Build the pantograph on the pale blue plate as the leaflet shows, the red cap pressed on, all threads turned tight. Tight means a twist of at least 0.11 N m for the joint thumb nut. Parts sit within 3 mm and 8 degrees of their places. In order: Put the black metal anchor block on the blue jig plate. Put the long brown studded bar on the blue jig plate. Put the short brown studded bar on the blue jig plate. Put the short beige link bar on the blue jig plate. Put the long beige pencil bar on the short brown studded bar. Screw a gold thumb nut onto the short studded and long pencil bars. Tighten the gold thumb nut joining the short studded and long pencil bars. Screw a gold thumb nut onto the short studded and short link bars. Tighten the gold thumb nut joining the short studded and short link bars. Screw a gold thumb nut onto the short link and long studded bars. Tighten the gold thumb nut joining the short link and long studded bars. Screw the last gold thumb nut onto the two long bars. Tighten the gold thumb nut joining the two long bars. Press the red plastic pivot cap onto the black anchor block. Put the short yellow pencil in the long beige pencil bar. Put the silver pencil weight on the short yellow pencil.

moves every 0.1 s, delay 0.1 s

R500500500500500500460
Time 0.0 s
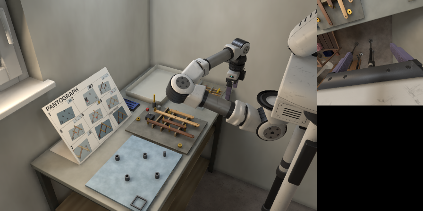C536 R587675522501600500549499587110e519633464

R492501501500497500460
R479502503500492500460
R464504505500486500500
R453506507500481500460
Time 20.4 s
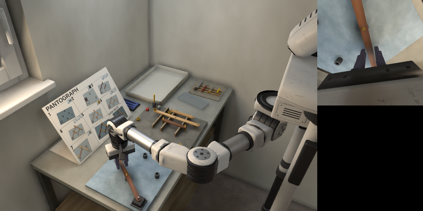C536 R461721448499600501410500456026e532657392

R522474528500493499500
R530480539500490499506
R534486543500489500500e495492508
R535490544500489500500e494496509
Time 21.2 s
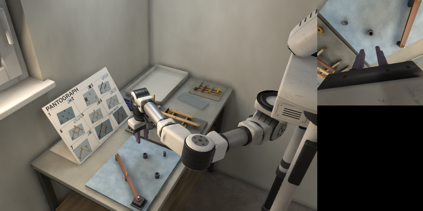C536 R485708479500600500425500434032e527648400

R535499545500489500500
R535500544501490500500
R535502544501490500500
R535503544500490500500
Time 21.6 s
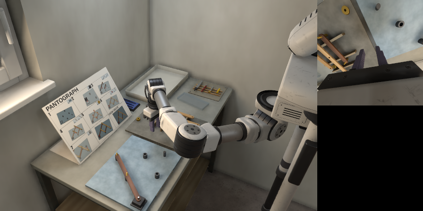C536 R500707498499600500436500423032e522645412

R534505543500490499500
R530507539501490499500
R525509533501492500500
R519511524500494500500
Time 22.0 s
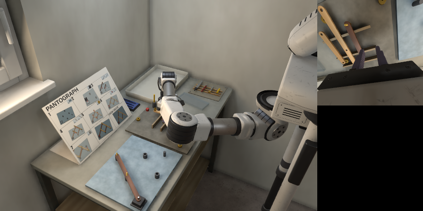C536 R513710515500600501448501415032e517645426

R511513514
R505512506
R502508502
R501503501501500500500
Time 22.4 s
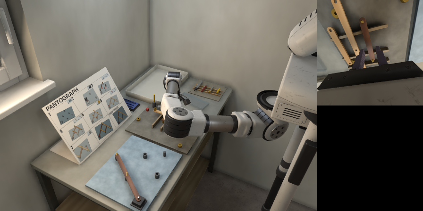C536 R517715521500600500451500413032e516647430

hold
R499500500
hold
hold
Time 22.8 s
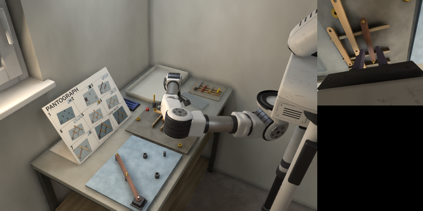C536 R517715521500600501451501413032e516647430

hold
R500506500
R500511501
R500514501
R500514500
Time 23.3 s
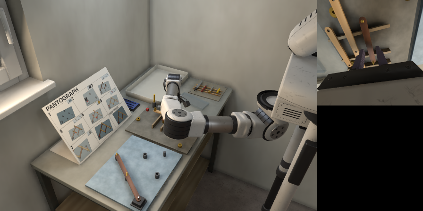C536 R517717521500600501451501413032e516648430

R500510500
R500505500
hold
hold
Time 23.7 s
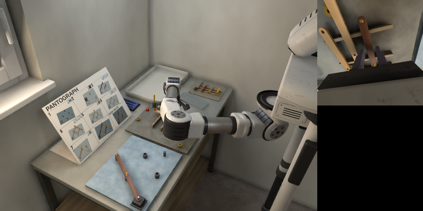C536 R517722521500600501451501413032e516650431

R500500500500500500476
hold
hold
hold
hold
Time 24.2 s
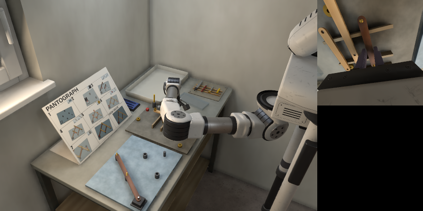C536 R517722521500600501451501413018e516650431

hold
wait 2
R500489500
R499477497
R494472486500504500500e505489485
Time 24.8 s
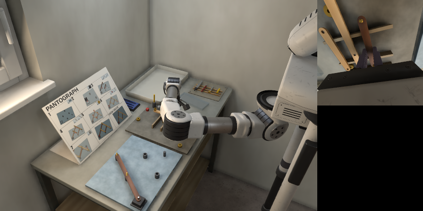C536 R517719521500600501451501413017e516648430

R489474472499508500500e508491472
R483480460499511500500
R481486453500512500500
R480492450500513500500
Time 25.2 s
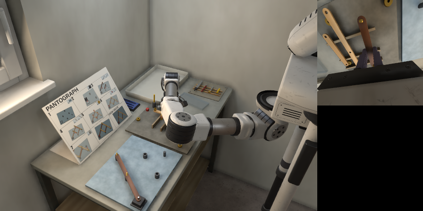C536 R513710511500600500443500418017e519645420

R479495449500513500500
R479497449499513500500
R480499449499513500500
R480501450500513500500
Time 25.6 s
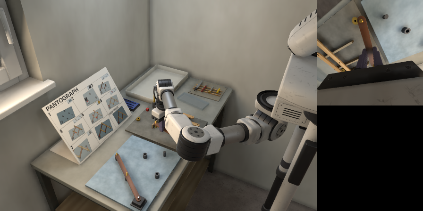C536 R503707487500600501427500432017e530646398

R479502450500513500500
R480504452499513500500
R481506455499512500500e520511475
R484509461500510500500e517512480
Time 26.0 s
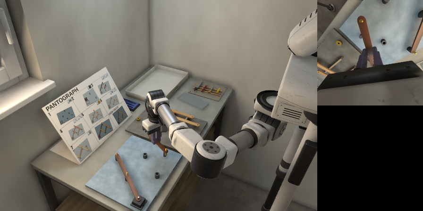C536 R495708467500600501415500447017e539649385

R487511468500508500500
R492513480500506500500
R496514490
R499510497
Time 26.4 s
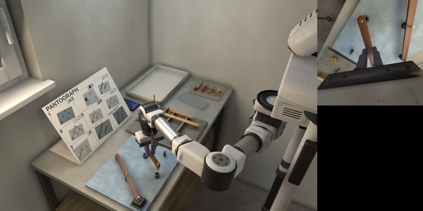C536 R490712455500600501411500455017e543652381

R500505499
R500502500
hold
hold
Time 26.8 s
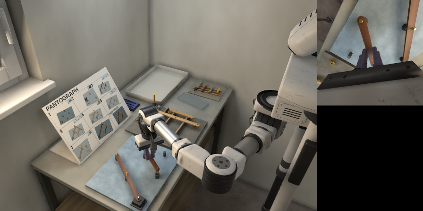C536 R490715454500600501410500456017e543653380

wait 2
R500502501
R499504501499501500500
R499504501
R500503500
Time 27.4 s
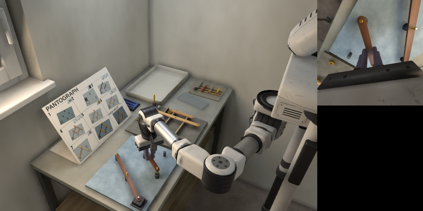C536 R490716455500600500410500456017e543654381

R500503500
R500503500
R500506501
R500510500
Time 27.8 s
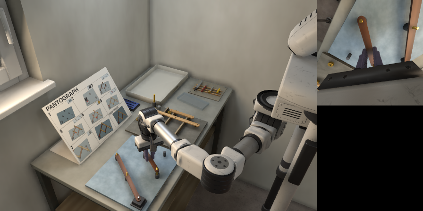C536 R490718455500600500410500457017e543654381

R500511500
R500510500
R500506500
hold
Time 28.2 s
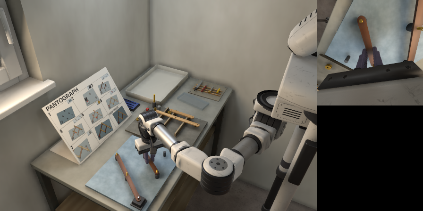C536 R490722455500600500410500457017e542656381

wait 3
R500501500500500500510
R500501500500500500509
hold
hold
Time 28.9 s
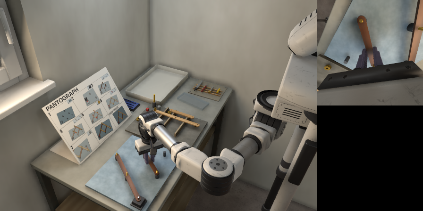C536 R490722455500600500410500457025e542656381

hold
hold
R501493502500499500500
R503481506500498500500
R508474517500496500500
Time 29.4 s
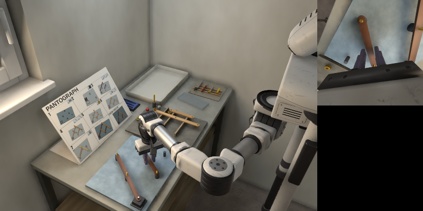C536 R490722455500600500410500456026e542656381

R515474533500493500500
R520480545500490500506
R522486551500489500500
R523490552500489500500
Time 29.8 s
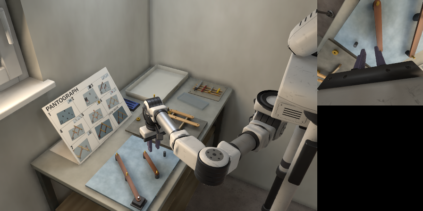C536 R495712467500600500415500448026e538650387

R524492553500490500500
R523494552500490500500
R523496553501489500500
R524498553501489500500e478500544
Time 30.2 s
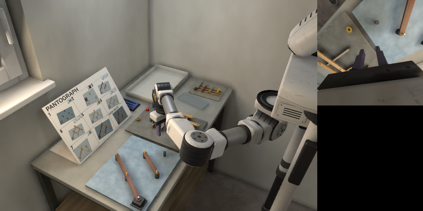C536 R506708492500600500425500434032e525645406

R524499553501490500500e480500546
R523501553500490500500
R523502553500489500500
R523503552501489500500
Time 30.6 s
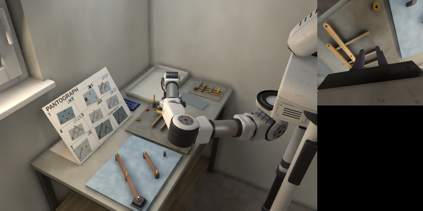C536 R516708514500600500436500423032e517644427

R523504551501490500500
R520507546501491500500
R518509540500492500500
R513511529501494500500
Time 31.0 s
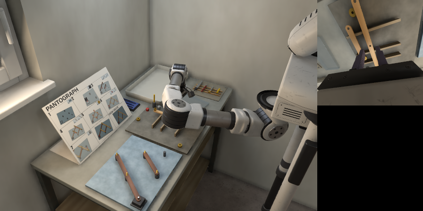C536 R525709532500600500446500416032e515644442

R508513517501497500500
R503512507
R501508503
hold
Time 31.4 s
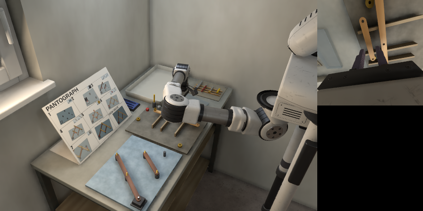C536 R528715541500600501451501413032e514647452

hold
hold
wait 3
R501506499500499500500
R501511499
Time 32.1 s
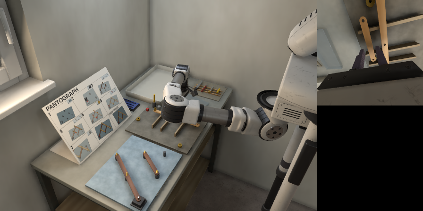C536 R528715541500600501451501413032e514647451

R501514500
R500514500
R500510500
R500505500
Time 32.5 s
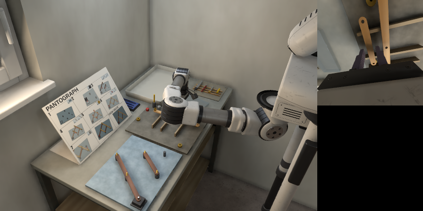C536 R529720541500600501452501412032e514650452

hold
hold
R500500500499500500477
hold
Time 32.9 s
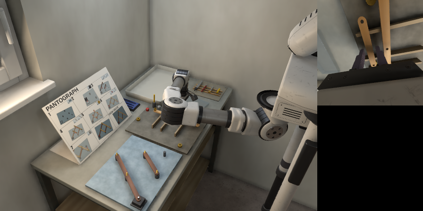C536 R529722541500600501452501412032e514650452

R500500500500500500500
hold
hold
hold
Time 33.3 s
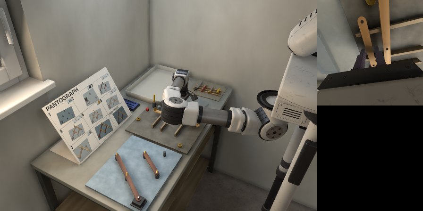C536 R529722541500600500452500412020e514650452

hold
hold
R498488495500499500491
R494478488500497500500
R487475473500495500500
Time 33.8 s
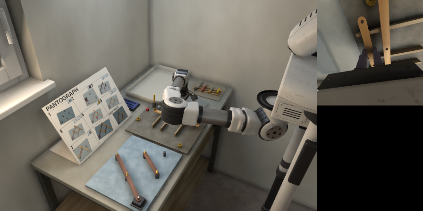C536 R528719540500600501453501412017e514648449

R481480459500493500500e503492455
R477485451500492500500
R477489450500491500500
R477492449499492500500
